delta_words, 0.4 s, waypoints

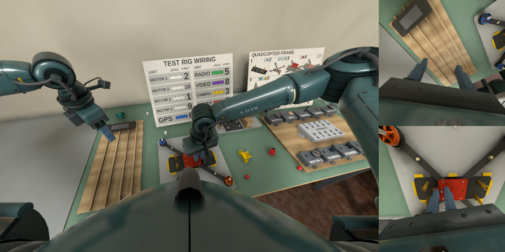R 36 444 240, 0 100 -1, -91 -1 -41, 14. L -285 329 268, 0 100 1, 81 0 -58, 68. Base. Head 0 48. Camera 478, 0 74 67, 100 0 0

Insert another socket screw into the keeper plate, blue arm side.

R right 2 up 20 away 1 ccw 1 B500500500
